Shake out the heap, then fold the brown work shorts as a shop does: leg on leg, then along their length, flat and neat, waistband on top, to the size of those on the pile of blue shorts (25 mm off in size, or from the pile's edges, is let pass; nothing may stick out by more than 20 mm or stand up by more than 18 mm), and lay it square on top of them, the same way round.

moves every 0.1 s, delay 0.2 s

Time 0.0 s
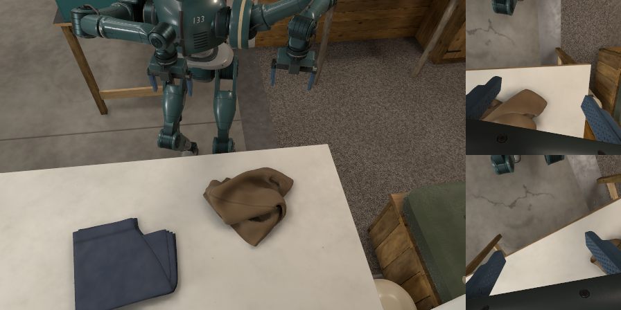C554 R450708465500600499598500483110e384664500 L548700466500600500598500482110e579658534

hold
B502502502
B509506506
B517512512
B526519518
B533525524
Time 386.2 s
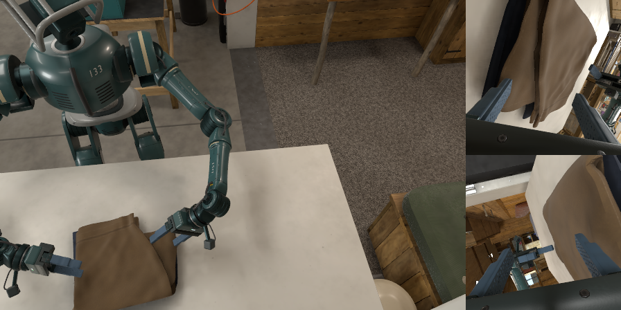C554 R396741328594532487468595504084e294718389 L449748349426562473442421479084e487717440

R501523500 L496518498
R501513499 L495512499
R500508500 L494510499
R500507499 L493511498
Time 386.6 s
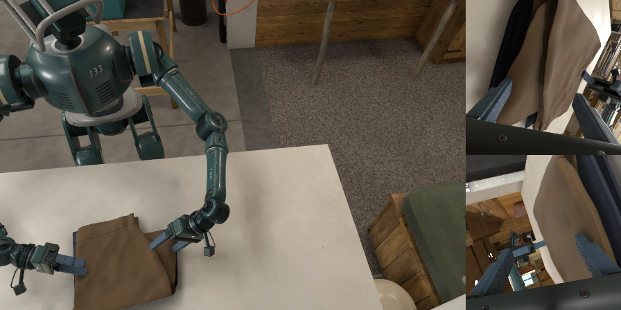C554 R395749331594532488469595504084e292722391 L449753347426561473442421479083e483718437

hold
R500504499 L492511499
hold
R500501499 L494508499
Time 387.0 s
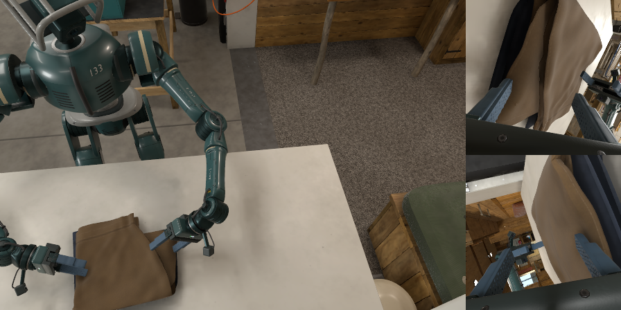C554 R395750331594531487469595503084e293723392 L448753347427563473441422478083e483717436

R499487499501500501500 L500497502
R497471499 L507484505499500503500
R492468498 L511474508498500505500
R486476498 L511472511497500506500
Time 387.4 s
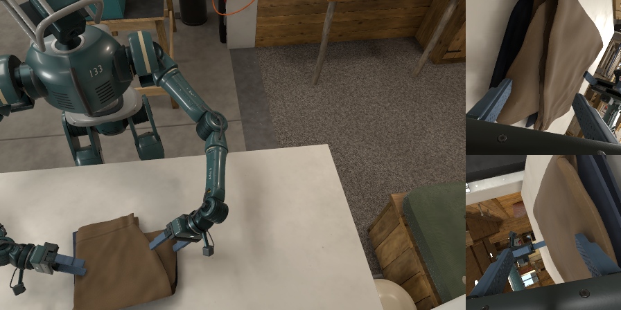C554 R395747330594532488468595504084e292722391 L449752348427563474441422478084e484717437

R477486496 L507477513497500507500
R472490494 L504481513498500507500
R481495497 L502489509499500504500
hold
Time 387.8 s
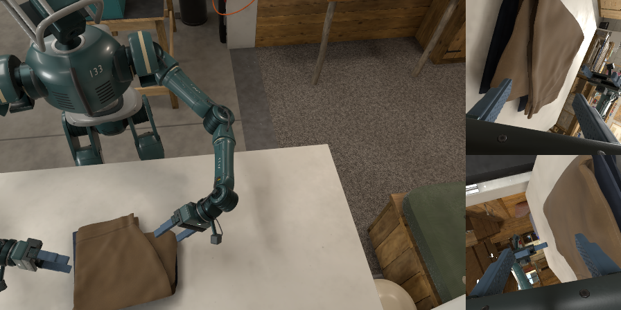C554 R387737329594532487468595504084e287716392 L453741353422555471448416481084e489716442

hold
hold
R509500511 L504504501500500501497
R519501524e496497501 L508508501499500503495
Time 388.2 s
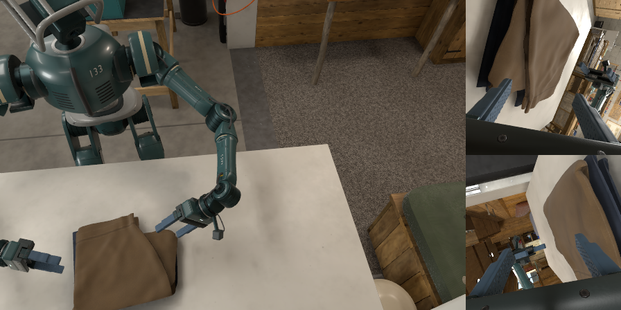C554 R384736328594532488468595504084e284715393 L453739354420553471450415482084e491716445

R523502529e496495500 L509510502499500503500
R523501529 L508510502499500503497
R523501530 L507510501499500503500
R523501530 L505511501499500503497
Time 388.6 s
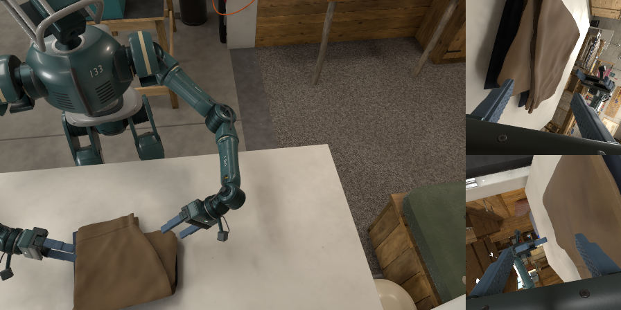C554 R393737340594532487468595504084e283714393 L457743355418549470454413483076e490719445

R525503533500500501500 L504512501499500503500
R525504534 L503511501499499503497
R521504529 L502509500499499502500
R514503520 L501506500499500502500
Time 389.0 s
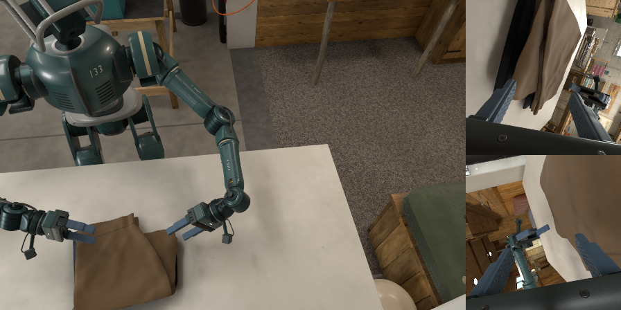C554 R403737352594532487468595504084e284711391 L459747355416545469458411484070e490720445

R510503514 L500505500
R511503514 L500505500499500501500
R512503516 L501505501499499501496
R512505517e528448485 L501507501499499502500e500502503
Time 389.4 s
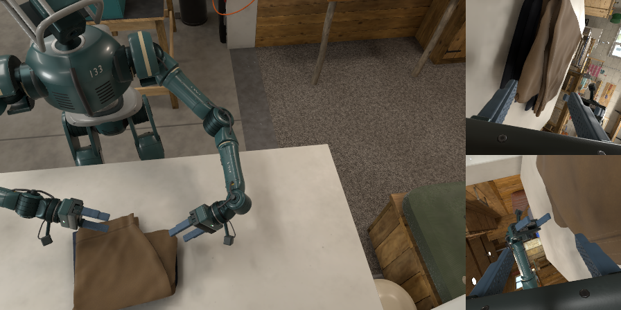C554 R409738361594532487468595504084e287704388 L459750355415543468460410485070e489722446

R511508516500501501500 L501509500499499503500e496506499
R507511510 L500509499499500503500
R503513503 L499508500499500503500
R501514501 L498506499
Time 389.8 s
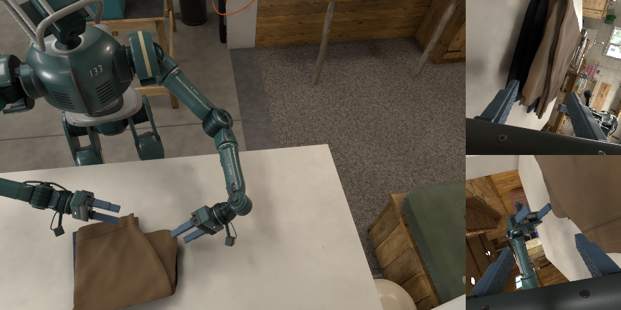C554 R415740368594532487468595504084e298685382 L459753356414539467464408486066e488724446

R502515502 L497507499500500502496
R502516501 L497506498499500502500
R501517500e504510498 L496504498499500502500
R500512500 L497502498
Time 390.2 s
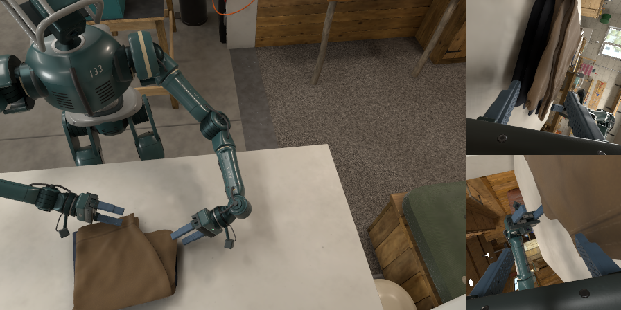C554 R416747369594532487468595504084e301687381 L458756355413536466467407487062e486726445

hold
hold
hold
L497500498500500500497
L493500496
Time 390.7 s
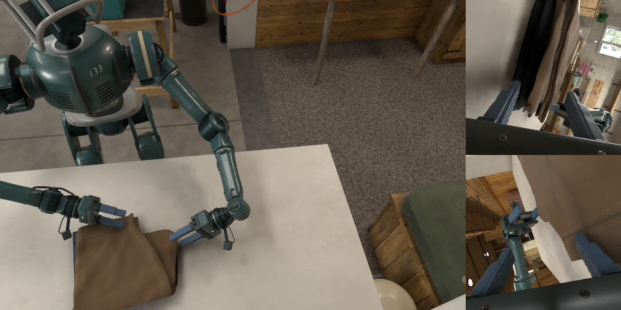C554 R416750369594532487468595504083e302690381 L457757355412534466468406488062e484727444

L490501495500500500497
L489501495500500500493
L488501496
L487500496500500500492
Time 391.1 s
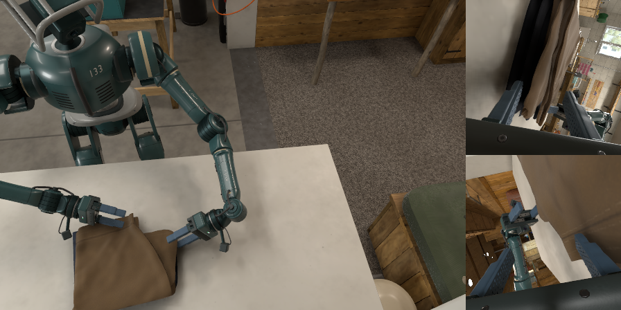C554 R416750369594532487468595504083e302690381 L454757353412534466468406488052e484727443

L487500497
L491497498500501501491
hold
L497498499500500501489
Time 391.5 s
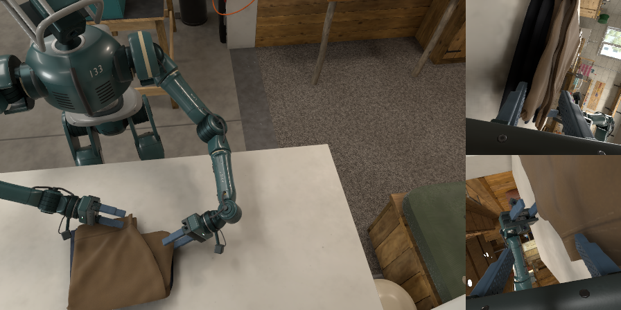C554 R416750369594532487468595504083e302690381 L451757352413535466467406488040e483728443

L500501500
L502503501500500501486
L503505501
L503506500500500500484
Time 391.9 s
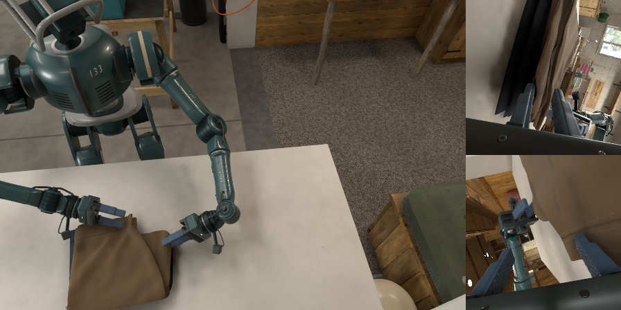C554 R416750369594532487468595504083e302690381 L450757352412534466468406488020e483728443

L503506500
L502505501
L501504501
L501502500
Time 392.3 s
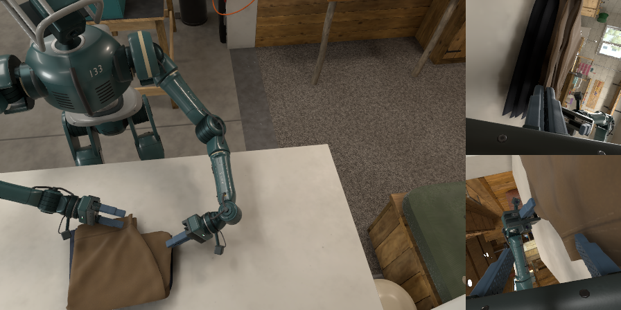C554 R416750369594532487468595504083e302690381 L451759352412534466468406488002e482728443

hold
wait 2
L501498500
L501495500
L501495500
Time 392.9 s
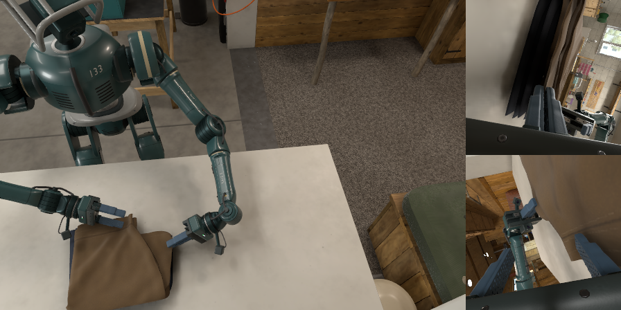C554 R416750369594532487468595504083e302690381 L451760352412534466468406488002e482728443

L500497500
L498499501500499501500
L496500502501498501500
L494501503501497500500
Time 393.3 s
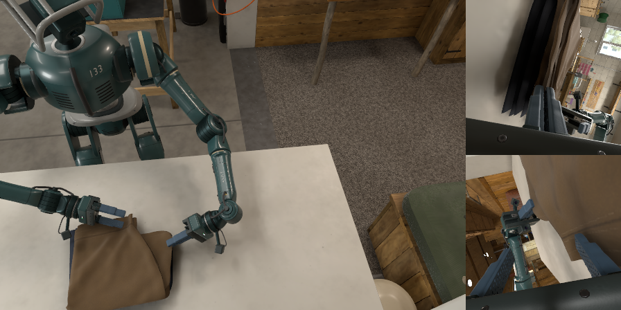C554 R416750369594532487468595504083e302690381 L451758352412534466468406488002e483728443

L493501504500497500500
L494501504
L495500503500498500500
L497501501
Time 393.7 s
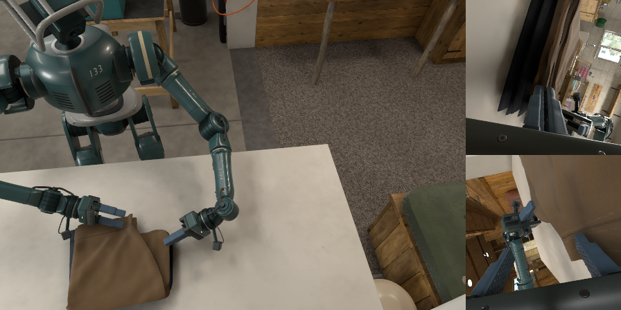C554 R416750369594532487468595504083e302690381 L449758354414534463469406486002e485730447

hold
L500502500
hold
hold
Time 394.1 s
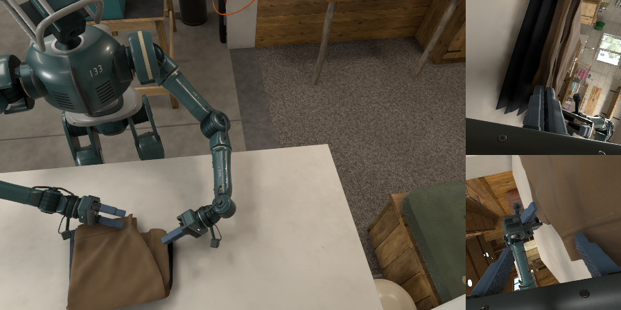C554 R416750369594532487468595504083e302690381 L448758354414534461469406486002e485731450

hold
L502501499500504500500
L504501499500507500500
L503501500500508500500
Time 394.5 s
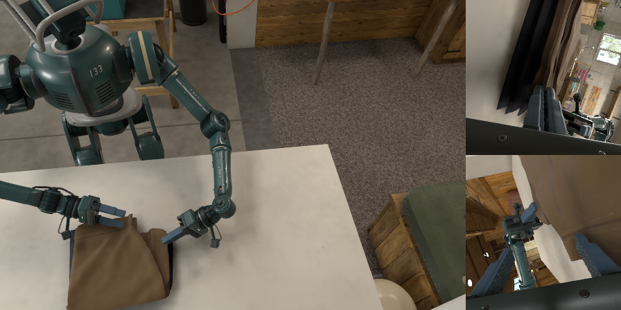C554 R416750369594532487468595503083e302690381 L448759355414534463469406486002e485731448

L501500501500508500510
L499498500500505500500
L498496499500502500514
L499496499
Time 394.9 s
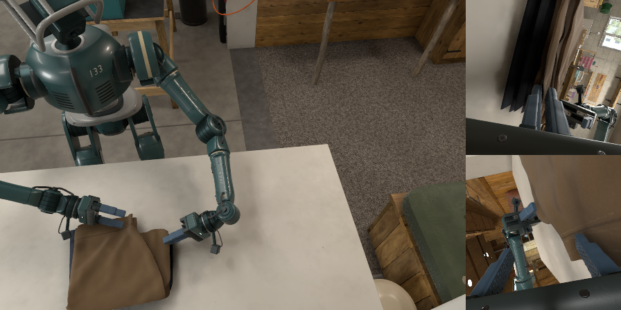C554 R416750369594532487468595504083e302690381 L448758355410534472468406490011e482728443

L499497500500500500510
L499495499
L501496500501499499514
L510494502
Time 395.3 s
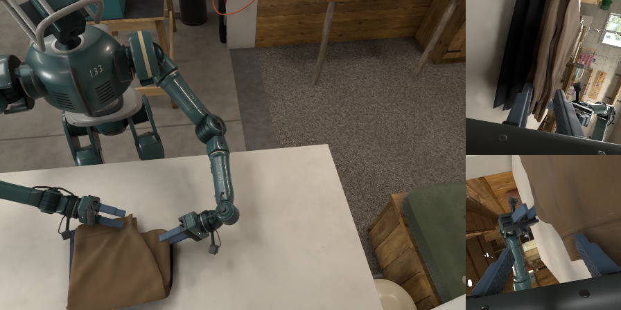C554 R416750369594532487468595503083e302690381 L448756354410533473468406491030e482728442

L520493504500500500513
L522489504
L518486503500500500508
L514484502
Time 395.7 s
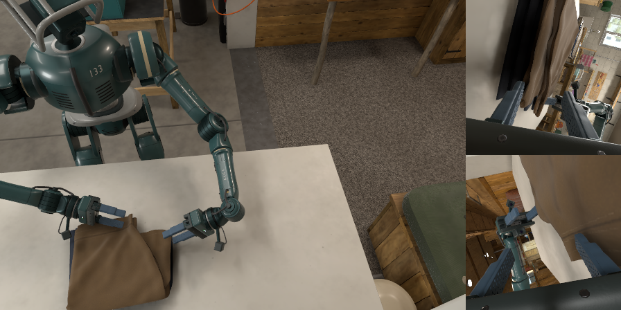C554 R416750369594532487468595504083e302690381 L454752356410534472467406490052e485725443

L511485502
L506490501
hold
hold
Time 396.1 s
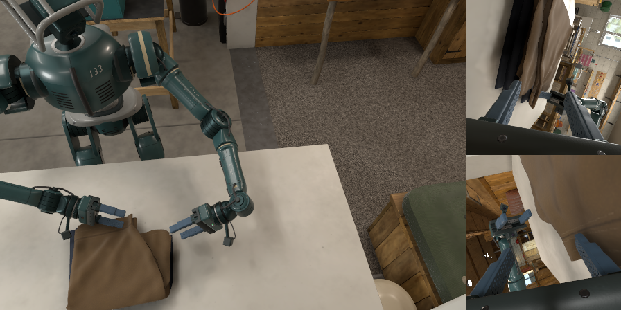C554 R416750369594532487468595504083e302690381 L459746357410534472467406490060e487723444

hold
R501493501501500500504 L504497501500500500505
R500483501501500500507 L507494502500500500510
R500477501500500500500 L509491504
R500478501499500501500 L508491505500500500503
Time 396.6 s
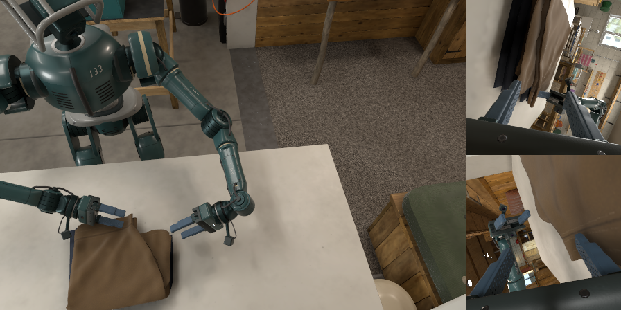C554 R416749369594532487468595504085e302689381 L459745357410534472467406490064e487722444

R498483500495501505500 L508491505501499498500
R495486500491502510503 L509491506502498496504
R490488500490503513500 L510491508502498495500
R486489500489503513500e521445516 L510491509502499495503
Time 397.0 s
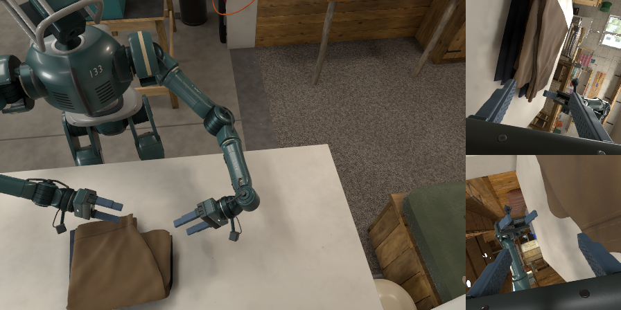C554 R415740369593535486465594501090e303677381 L463742359411535472466406489073e490720446

R484490500489503513500e518452519 L509490510502499494500
R482491501489503513503e510461519 L508489511502499494503
R480491503489503513500e500472517 L509489512502499495500
R479491503490503513500e495478516 L509489512502498495504
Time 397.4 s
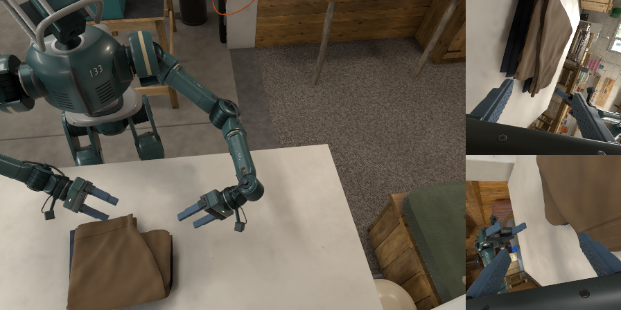C554 R410734370584549475448584489093e312653388 L467737363415544471459410485080e495717451

R481490503490503513500e496480516 L508489512502498495500
R482490503489503513504e499480517 L507489512502499495503
R484490503489503513500e505478519 L506489512502499495500
R485489503490503513500e510475522 L505489512501499495503
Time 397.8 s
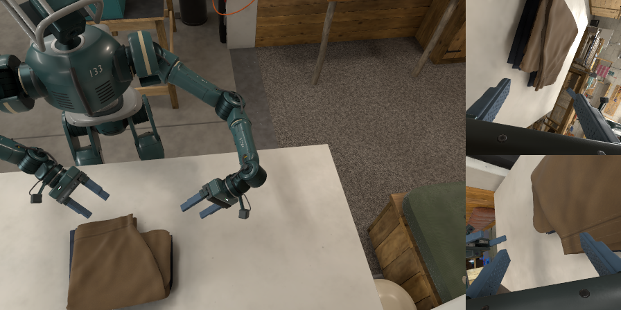C554 R400729371570560461430568478100e311640397 L471731369420552470451415481090e500713458

R487488503491503513500e516473526 L505489511502499495500
R489487502492503513500e520473529 L505490511502499495503
R490486502493504514500e523473534 L504491512502499494500
R490486502493504513503e524475538 L504490512502499494503
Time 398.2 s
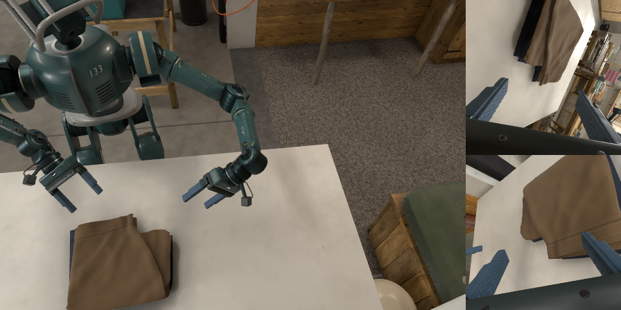C554 R395725372558565450419551472100e315631405 L473727373424558471446419479093e502710462

R490485503493504513500e526477541 L504490512503498495500
R491484502493504513500e528480545 L503490512503498495503
R492484503493504513500e527485546 L503490512502499495500
R492484503492504513500e524490544 L503490512502499495503
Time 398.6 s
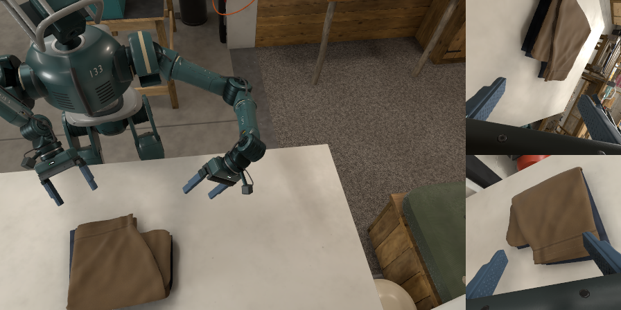C554 R390718373541569440409530473103e325620421 L475723378430566471440425474099e505706466

R493483503493503513500e519493537 L501490512502499494500
R494484503494503513500e507496521 L501491512502499495500
R497491502496502508500e499499505 L500494507502499497500
hold
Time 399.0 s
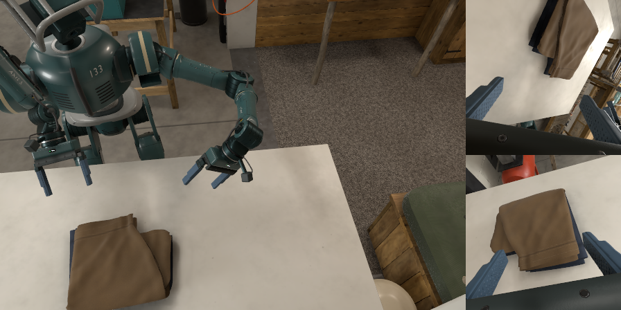C554 R387711375523568430403508475103e336615440 L476718384437572472434431471105e506703470

hold
hold
hold
R499500500
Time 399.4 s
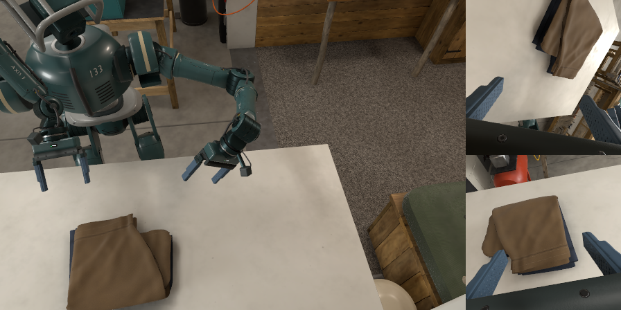C554 R386709375517566427403500477103e335615442 L476717386439574473432433469105e507702471

hold
hold
hold
hold
hold
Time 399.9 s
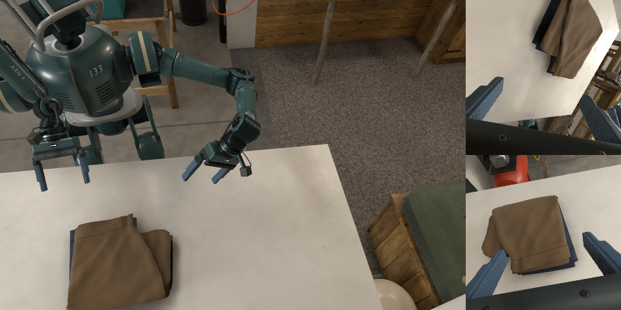C554 R386709375517567427403500477103e335615442 L476717386439574473432433469105e507702471

hold
hold
hold
hold
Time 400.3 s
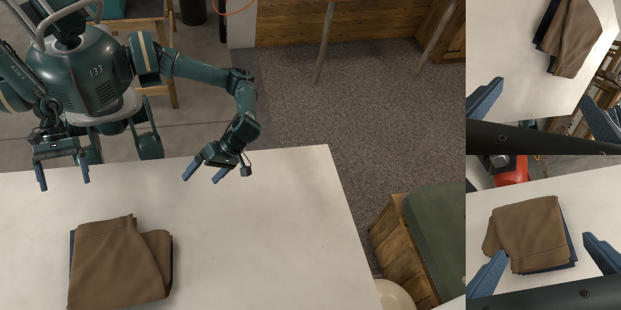C554 R386709375517567427403500477103e335615442 L476717386439574473432433469105e507702471

hold
hold
hold
hold
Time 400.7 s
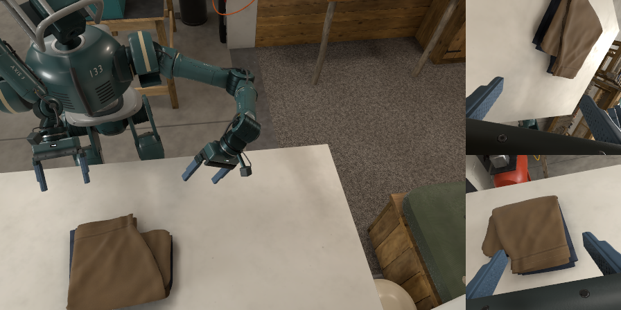C554 R386709375517567427403500477103e335615442 L476717386439574473432433469105e507702471

done
